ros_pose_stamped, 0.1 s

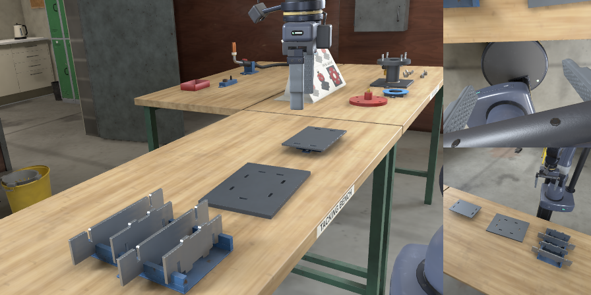R 331 -123 280, 0 0 -100, 0 -100 0, 110. Base. Camera 224 605 440, 32 -89 -32, -95 -32 -6
pose: {position: {x: 0.3313, y: -0.1234, z: 0.2804}, orientation: {x: 1.000, y: 0.000, z: 0.000, w: 0.000}}
gripper: {position: 0.1100}
base: {forward: 0.0000, left: 0.0000, turn_left: 0.000}

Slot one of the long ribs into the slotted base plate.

pose: {position: {x: 0.3469, y: -0.1190, z: 0.2733}, orientation: {x: 1.000, y: 0.031, z: 0.000, w: 0.001}}
gripper: {position: 0.0700}
base: {forward: 0.0001, left: 0.0002, turn_left: 0.000}
